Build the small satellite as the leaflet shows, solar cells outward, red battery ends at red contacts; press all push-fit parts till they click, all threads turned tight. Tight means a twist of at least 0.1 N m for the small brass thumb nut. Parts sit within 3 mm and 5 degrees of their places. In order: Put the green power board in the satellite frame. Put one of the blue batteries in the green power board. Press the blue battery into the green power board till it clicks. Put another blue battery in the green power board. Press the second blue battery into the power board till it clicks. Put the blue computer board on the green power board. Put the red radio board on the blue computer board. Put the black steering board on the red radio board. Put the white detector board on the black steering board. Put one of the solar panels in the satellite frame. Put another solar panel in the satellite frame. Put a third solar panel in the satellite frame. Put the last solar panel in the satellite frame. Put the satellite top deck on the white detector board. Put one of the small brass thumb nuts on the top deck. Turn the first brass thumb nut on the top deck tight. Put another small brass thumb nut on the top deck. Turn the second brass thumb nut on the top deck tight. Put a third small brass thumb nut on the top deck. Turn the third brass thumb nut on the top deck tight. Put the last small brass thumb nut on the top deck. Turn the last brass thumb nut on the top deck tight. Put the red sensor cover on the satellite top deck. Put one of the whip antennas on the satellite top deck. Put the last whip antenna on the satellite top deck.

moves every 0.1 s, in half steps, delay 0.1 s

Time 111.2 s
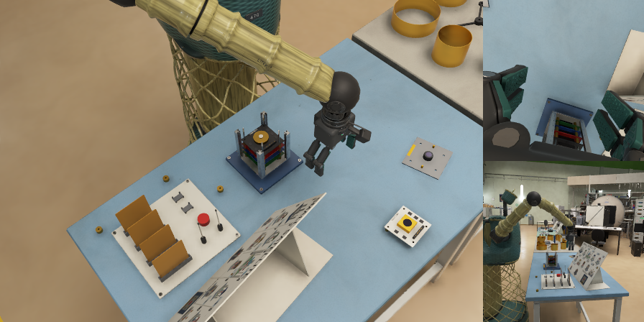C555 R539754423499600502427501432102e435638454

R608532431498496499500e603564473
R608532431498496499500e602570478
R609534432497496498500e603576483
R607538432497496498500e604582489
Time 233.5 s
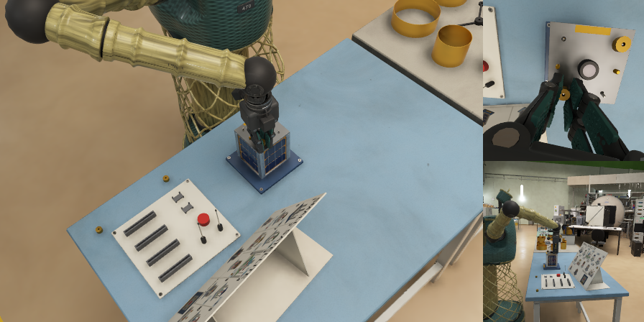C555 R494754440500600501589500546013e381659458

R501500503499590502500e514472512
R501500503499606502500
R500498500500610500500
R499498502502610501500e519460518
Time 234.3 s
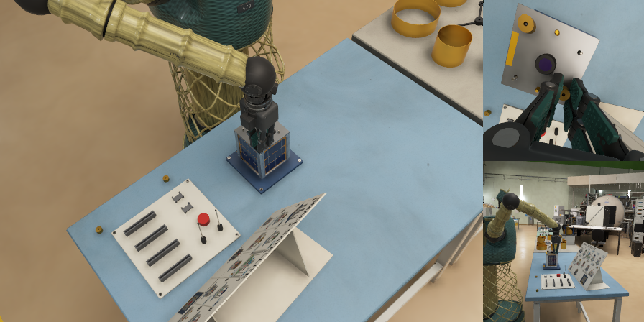C555 R494754440500600501554501416013e389643465

R500498500501610503500
R500498500501614503500e542446534
R500498500499616502500
R499498502499618502500e554440542
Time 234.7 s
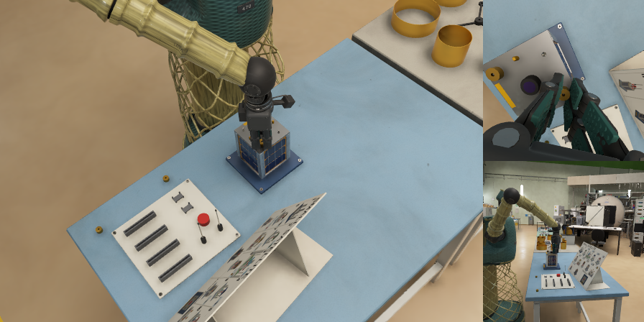C555 R494754440500600501474501403013e398632473

R500498500501618503500
R500498500501618503500e569442547
R500498500501618503500
R499498502499618504500e581448555
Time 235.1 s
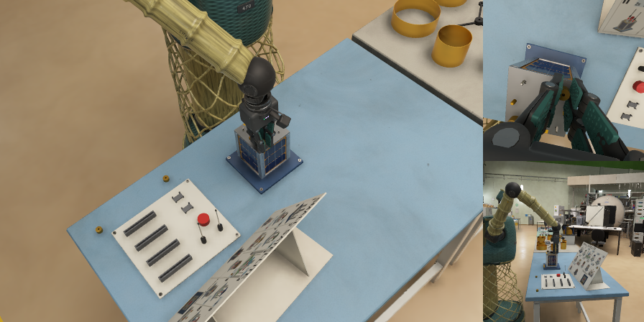C555 R494754440501600501414501449013e407623480

R499498502499620504500
R499498502501620503500e589456558
R499498502501618503500e591462558
R500498500499618504500e594468557
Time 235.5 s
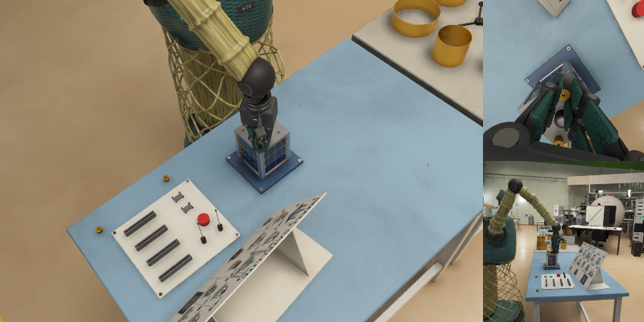C555 R494754440501600501407500536013e424613491

R500498500499618504500
R500500500499618504500
R499500502501618503500e599488558
R500498500501600503500
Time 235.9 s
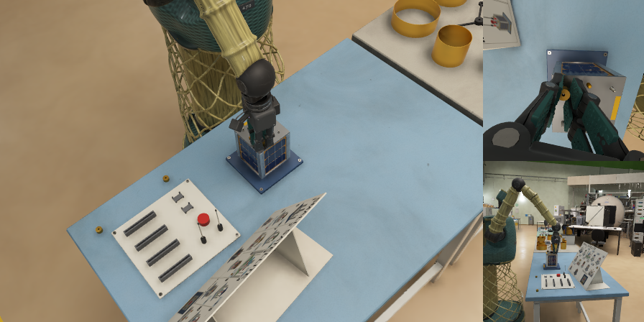C555 R494754440501600501480499598013e448607506

R500498500499554504500e547498527
hold
hold
R499486502500500500510
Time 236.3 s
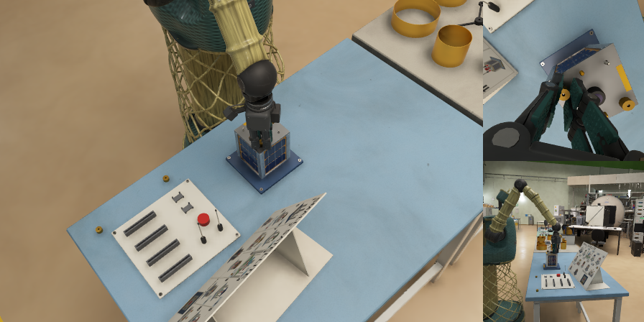C555 R494754440499600501515499599013e454607509

R500478500500492500508
R499482502500450500500
R501494503500404500500
R498500499501384498500e407510449
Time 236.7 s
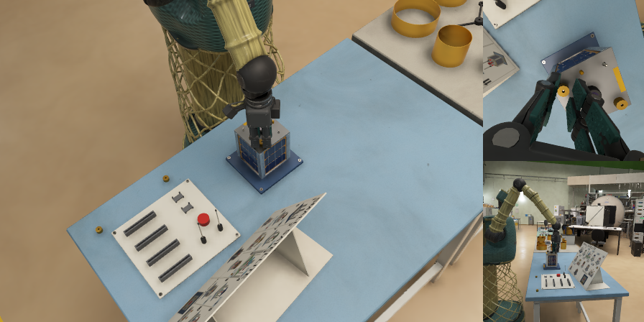C555 R494751440499600501490499599021e446606507

R499500497501382498500
R500500500501382498500e404524442
R503498502500382500500e405530440
R502500501500382500500
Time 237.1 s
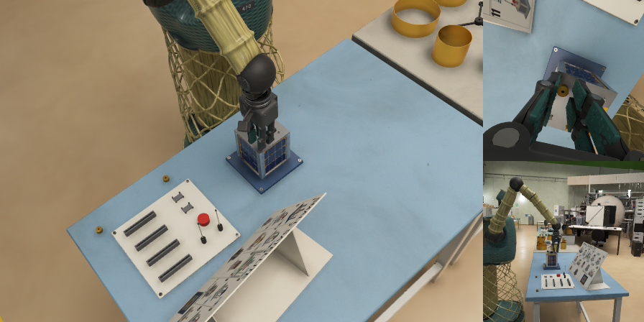C555 R494751440500600501423499563021e431609498

R500502500501382498500
R500500500501382498500e416548443
R502500501501382498500
R500500500500382500500e425556446
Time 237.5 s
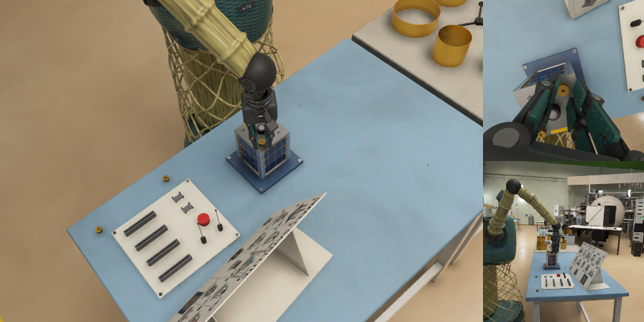C555 R494751440499600501402500480021e412618485

R500500500500382500500
R501500503501384498500e439558454
R501500503501384498500
R502500501500384500500e452558460
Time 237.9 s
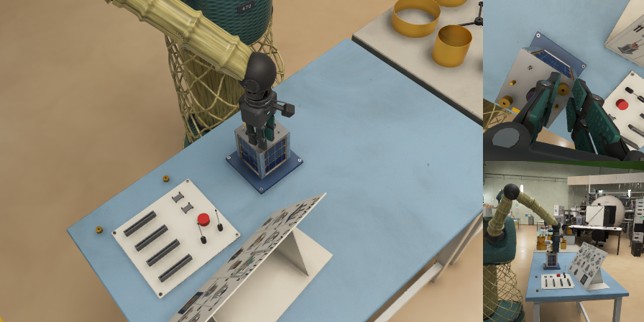C555 R494751440499600501454501411021e398630474

R502500501500386500500
R502502501501390498500
R502500501501392498500e468550473
R500500500500392500500
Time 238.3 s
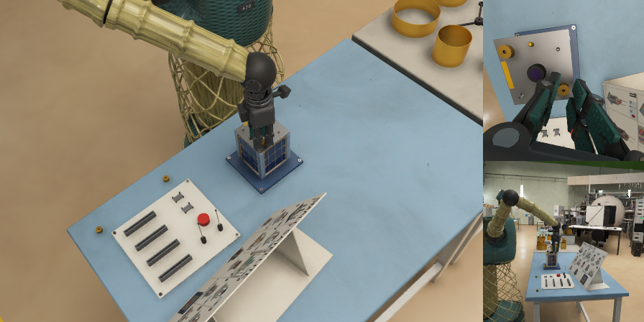C555 R494751440500600501546501411021e387644465

R500500500500392500500e475546476
R502500501501392498500
R501500503501392498500
R499500502500392500500e482538483
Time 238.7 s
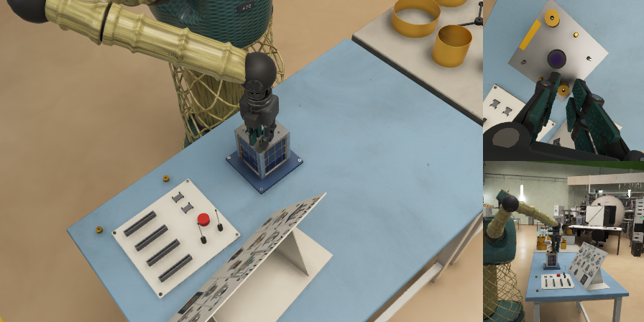C555 R494751440500600501593501463021e384651462

R502500501498392499500
R502504501501404498500
R502514501500442500500e496524488
R500522500500480500479
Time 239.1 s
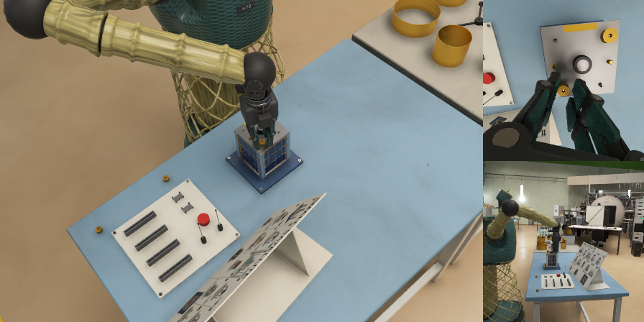C555 R494751440500600501592500539021e380658459

R502514501
hold
hold
R499502502500510500500
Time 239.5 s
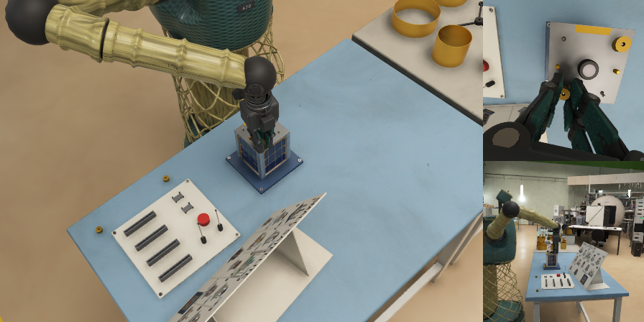C555 R494754440500600501588500547013e380660457

R499502502500550500500
R499502502500588500500e509474511
R501502503500606500500
R501502503501610503500e517466514
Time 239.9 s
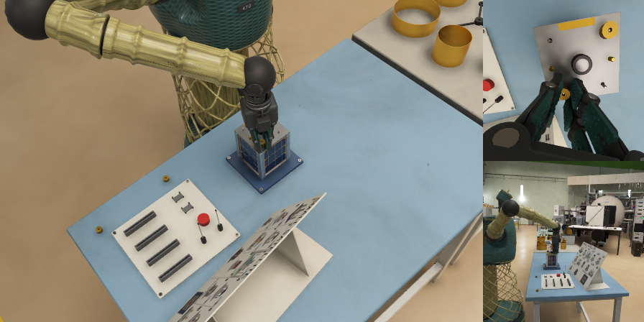C555 R494754440500600501600500505013e382655460

R502502501501610503500
R499502502502610501500
R499502502500608500500e523458520
R499502502501608503500
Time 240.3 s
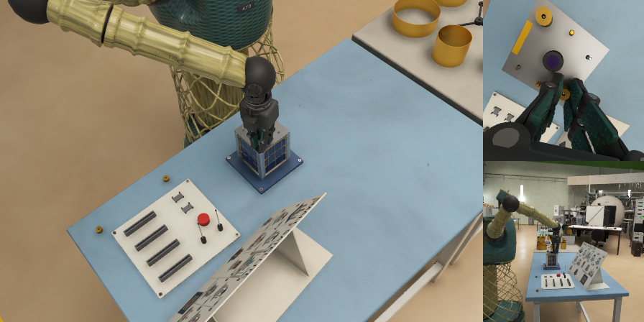C555 R494754440500600501578500438013e385649462

R500502500501610503500e531456521
R500502500501612503500
R500500500501614503500e539450529
R500500500501614503500
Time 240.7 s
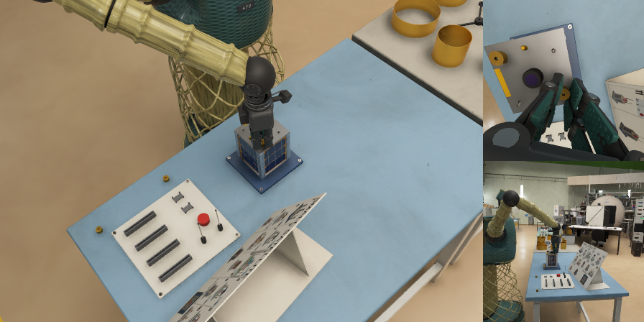C555 R494754440500600501508501400013e391640467

R500500500501614503500e550444537
R500500500499614502500
R500500500501616503500e563442546
R500500500501618503500e569444547
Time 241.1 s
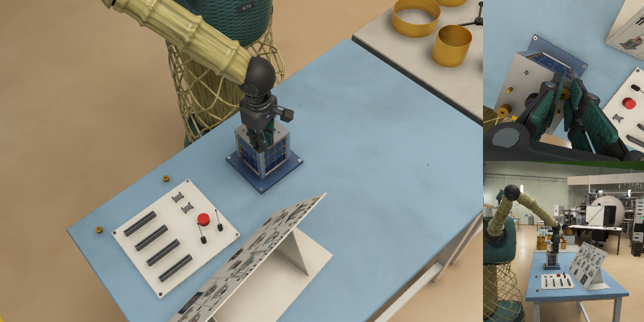C555 R494754440501600501430501428013e401628475

R500500500501620503500
R499500502499620504500e584448555
R500500500499618504500
R500500500501618503500
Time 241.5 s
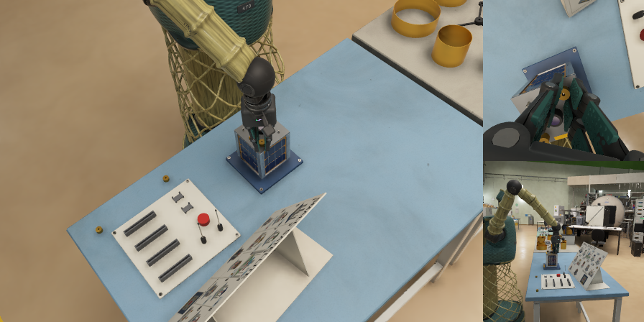C555 R494754440500600501402500521013e420614489

R500500500499618502500e594464557
R500500500499618504500
R500500500499618504500e597478557
R500500500499618504500
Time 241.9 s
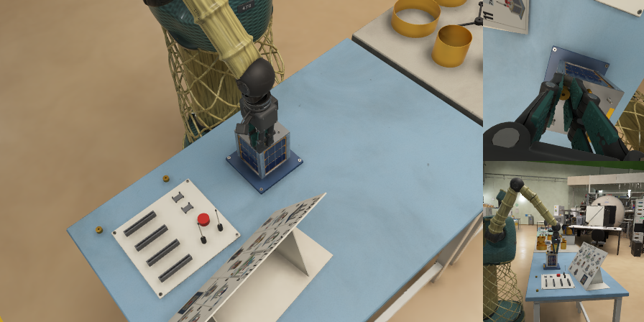C555 R494754440501600502455499589013e439608501

R500500500501606503500
R500500500499564502500
hold
R500500500499502502500
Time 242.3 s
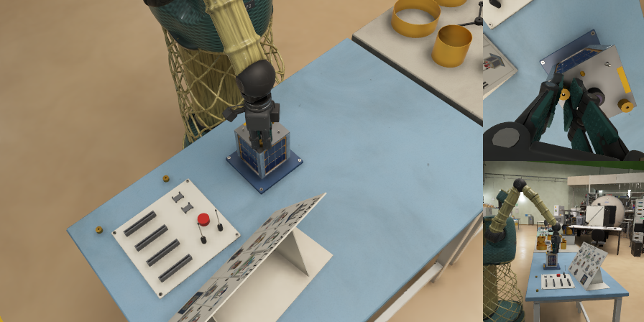C555 R494754440501600501514499599013e451607508

hold
R500498500499500502510
R500488500499500502508e492496504
R499480502500488500500e479492503
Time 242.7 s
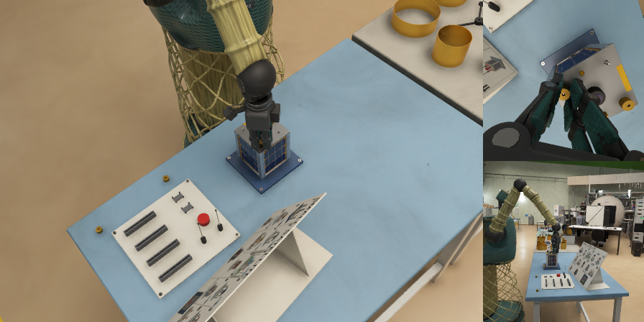C555 R494753439500600501515499599023e451606509

R499484502500446500500e452496482
R499494502500406500500e426506459
R501500498501388498500
R501500498501386498500e412522445
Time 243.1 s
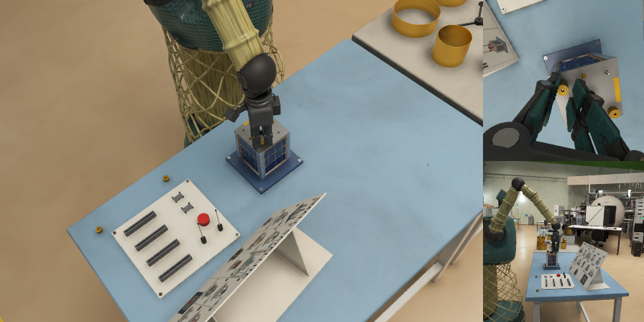C555 R494751440500600500478499598021e442606505

R502498501500386500500e412526445
R501500503500386500500
R500500500500386500500e416538443
R500500500500386500500
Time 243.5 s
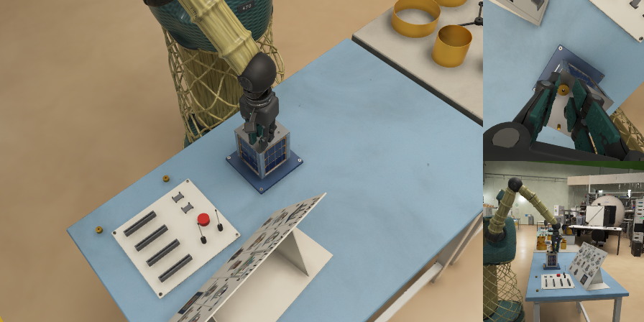C555 R494751440500600501407499537021e419614490

R500500500501386498500e421550446
R501500503501386498500e423556445
R502500501500386500500
R502502501500386500500e441556452
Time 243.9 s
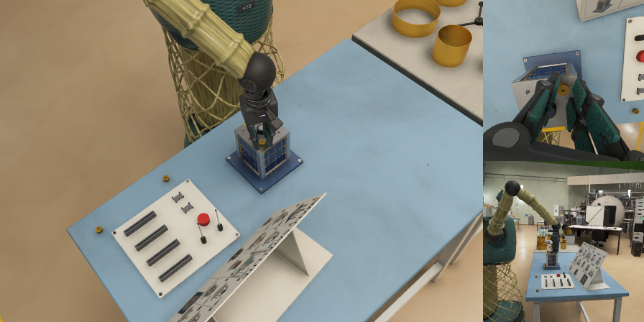C555 R494751440500600501407500463021e406622481

R502500501501386498500
R500500500501386498500e446560458
R500500500500386500500
R502500501500386500500e460554466
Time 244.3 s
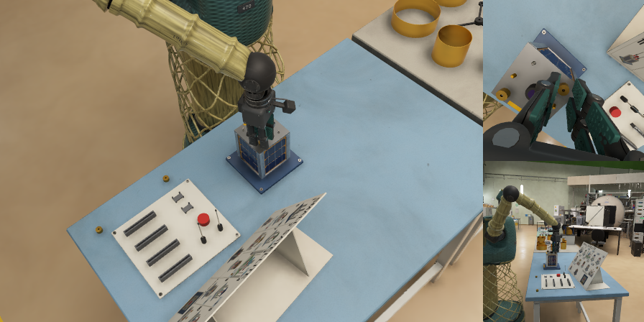C555 R494751440500600501467501405021e394634471

R503500502500388500500
R502502501501392498500e468550473
R500500500501392498500
R500500500500390500500e474546478
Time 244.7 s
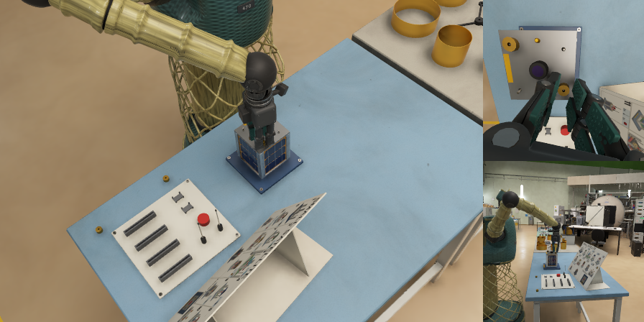C555 R494751440500600501549501413021e387645465

R501500503500390500500
R502500501500392500500
R502500501501394498500e482538483
R502500501501394498500
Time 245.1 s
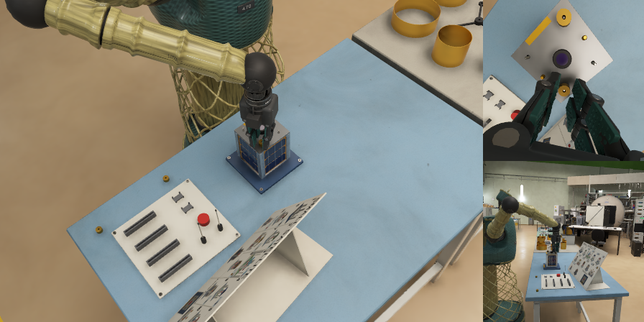C555 R494751440499600501597501476021e383653461

R500508500500422500500
R500520500500466500479e498520489
R501520503500492500500
hold
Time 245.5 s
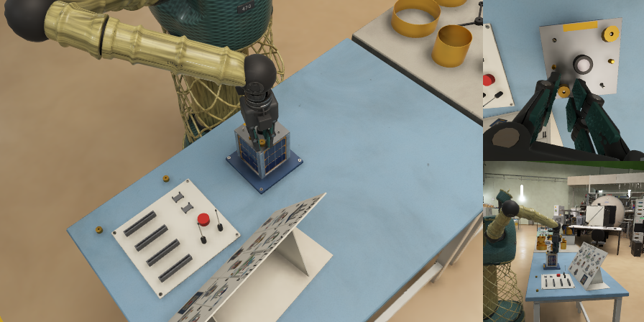C555 R494753440500600501595500530015e381660458

hold
R501504503500502500500
R499504502500528500500
R499504502500570500500e509480508
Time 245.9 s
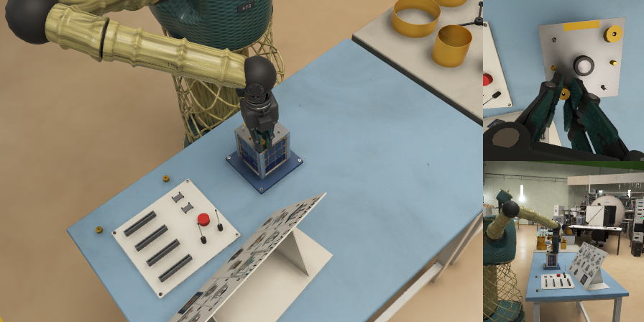C555 R494754440500600501595500531013e381660458

R499504502500598500500
R500504500502606501500e515468513
R500504500502608501500
R500502500501608503500e520464516
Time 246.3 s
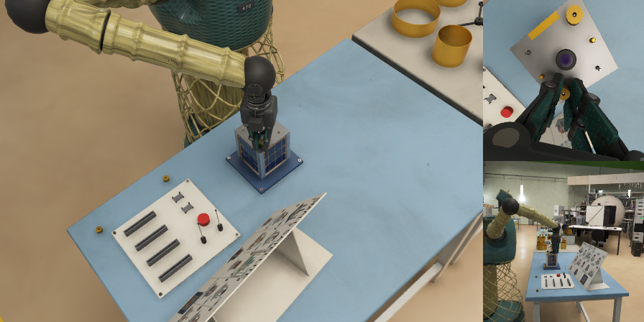C555 R494754440500600501595500469013e383654460

R500502500501608503500
R499502502501610503500e525456520
R499502502499612502500
R500502500499612502500e534452525
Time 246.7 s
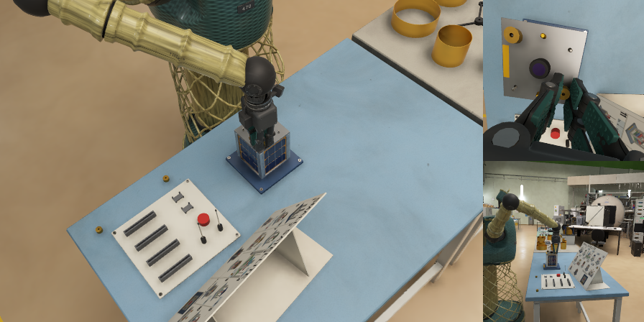C555 R494754440500600501534501406013e389643465

R500502500501612503500
R500502500501612503500e542448531
R500502500501612503500
R500502500499612502500e552446538
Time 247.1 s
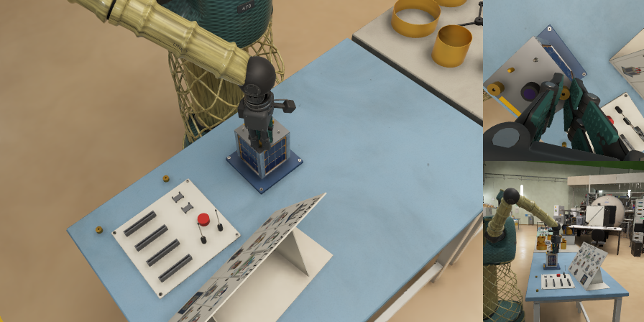C555 R494754440500600501453501412013e397633472

R500502500499612502500
R500502500501610503500
R500502500501610503500e569448545
R500502500501610503500
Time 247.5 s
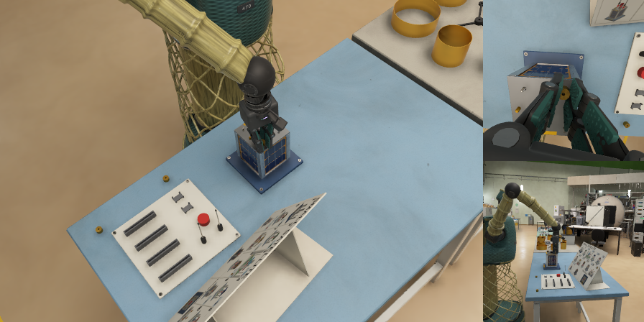C555 R494754440500600501406501465013e406624479

R499502502499610502500e577452550
R499502502499610502500
R500502500501612503500e587462554
R500502500501612503500
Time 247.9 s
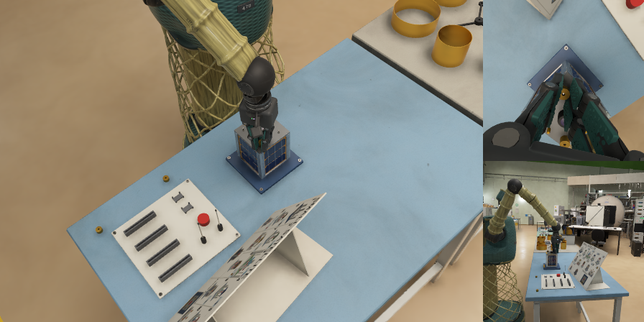C555 R494754440501600501411500545013e421614489

R500502500499600504500e583474549
R500502500499572504500
R500502500499544502500
R500502500500524500500
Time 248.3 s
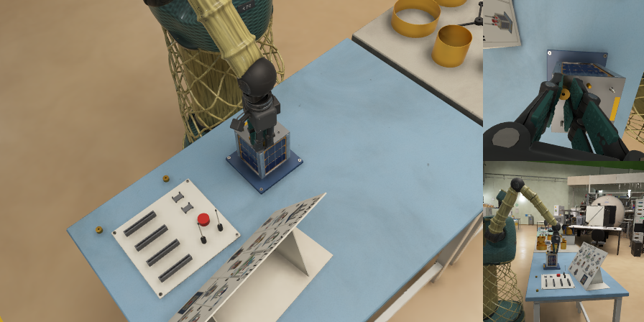C555 R494754440499600501464499593013e438608500

R500502500500512500500
R500502500500506500500
R500502500500506500500
R500502500500506500500
